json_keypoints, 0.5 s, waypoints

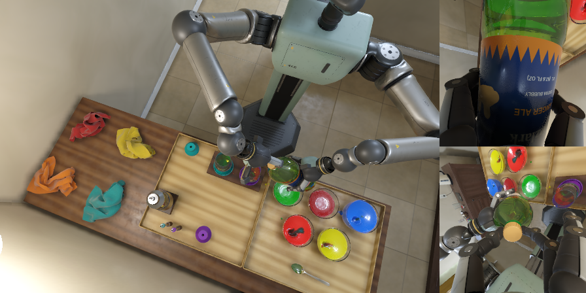R 563 -26 430, -11 63 -77, -3 -78 -63, 23, tips 0 -21 144, 23 89 140, 0 19 146, -23 88 139. L 547 67 287, 26 -50 -83, 94 34 9, 78, tips 0 54 143, 23 -43 148, 0 -41 147, -23 -40 147. Base. Camera 769 -135 1232, -25 -10 -96, -33 94 -1
{"right": {"points": [575.6, -100.9, 522.7, 563.6, -9.2, 443.3, 562.2, -42.6, 416.5], "thumb": [0.0, -21.3, 143.7], "index": [23.0, 88.7, 139.8], "middle": [0.0, 19.3, 145.6], "ring": [-23.0, 88.1, 139.4]}, "left": {"points": [516.2, 126.9, 386.1, 592.9, 83.7, 290.9, 500.8, 50.5, 282.5], "thumb": [0.0, 54.5, 143.1], "index": [23.0, -43.1, 147.7], "middle": [0.0, -41.4, 147.1], "ring": [-23.0, -39.9, 146.6]}, "base": [0.0, 0.0, 0.000]}

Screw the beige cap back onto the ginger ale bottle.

{"right": {"points": [573.5, -99.9, 523.6, 573.8, -20.4, 432.6, 547.8, -30.4, 428.1], "thumb": [0.0, 14.7, 122.9], "index": [23.0, 81.1, 143.5], "middle": [0.0, -32.7, 106.6], "ring": [-23.0, 77.6, 144.6]}, "left": {"points": [515.1, 127.0, 390.8, 584.6, 82.6, 294.2, 506.7, 54.5, 286.9], "thumb": [0.0, 8.6, 136.1], "index": [23.0, -14.8, 141.3], "middle": [0.0, -11.6, 140.3], "ring": [-23.0, -11.9, 140.5]}, "base": [-0.1, 0.0, 0.000]}
